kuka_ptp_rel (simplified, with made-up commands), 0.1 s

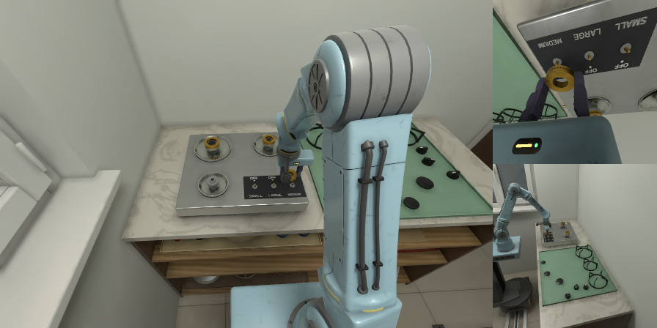R joints -14 23 -12 120 -5 44 -13, 477 33 1001, 0 -1 -100, 0 100 -1, 40. Torso joints 554. Base. Camera 20 180 1541, 68 -4 -73, -5 -100 0

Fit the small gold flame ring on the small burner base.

PTP_REL {A1 -2.90, A2 0.38, A3 0.12, A4 -1.31, A5 -0.34, A6 1.10, A7 2.84}
GRIP(31.4)
